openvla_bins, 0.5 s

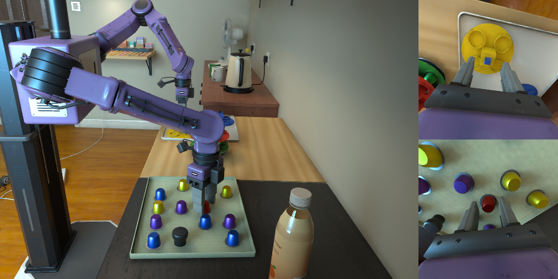R -12 166 801, -4 92 38, 56 -30 77, 42. L -112 -103 1287, -4 92 38, -1 -39 92, 56. Base. Camera 490, 3 -92 -38

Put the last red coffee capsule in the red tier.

128 122 127 128 128 128 66 128 128 128 128 128 128 151 128 128 128
